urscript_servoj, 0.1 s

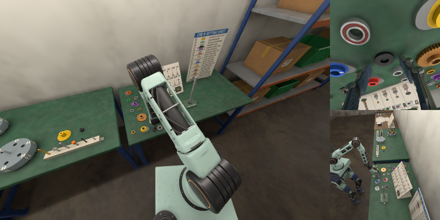R joints -33 59 -8 119 15 -30 10, 529 176 29, 57 5 -82, -9 100 0, 68. Torso joints 433. Base. Camera -4 131 803, 62 -4 -78, -6 -100 0
servoj([-0.5797, 1.0298, -0.1416, 2.0690, 0.2655, -0.5205, 0.1815])
rq_move(130)
set_torso([0.433])
set_base([0.000, 0.000, 0.0000])

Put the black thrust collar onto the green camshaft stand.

servoj([-0.5779, 1.0386, -0.1403, 2.0601, 0.2645, -0.5214, 0.1820])
